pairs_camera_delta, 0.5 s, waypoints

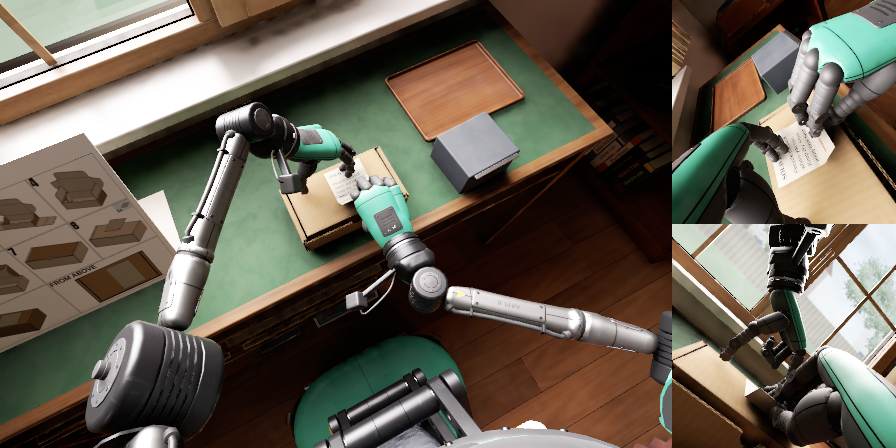R 41 -52 668, -19 -36 91, -40 -82 -40, 0, tips 16 38 124, 21 50 125, 4 49 125, -13 48 122, -28 49 109. L -20 -86 696, 3 43 90, -88 44 -18, 73, tips 15 -3 124, 24 -92 125, 6 -89 125, -10 -40 66, -21 -39 60. Base. Camera 1476, -5 -36 -93

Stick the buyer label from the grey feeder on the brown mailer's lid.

R: position x=-2 y=-4 z=+2 rotation rx=-14.8 ry=+6.6 rz=-1.8 grip=+4 thumb thumb_x=-1 thumb_y=-5 thumb_z=+0 index index_x=+0 index_y=+4 index_z=+0 middle middle_x=-1 middle_y=+3 middle_z=+0 ring ring_x=+0 ring_y=+3 ring_z=+0 little little_x=+0 little_y=+5 little_z=+0 | L: position x=-1 y=+4 z=+7 rotation rx=-1.0 ry=-1.1 rz=-0.1 grip=+3 thumb thumb_x=-1 thumb_y=+0 thumb_z=+0 index index_x=+1 index_y=+1 index_z=+1 middle middle_x=-1 middle_y=-8 middle_z=+2 little little_x=+0 little_y=+1 little_z=+0 | base forward=+0 left=+0 turn_left=+0.0
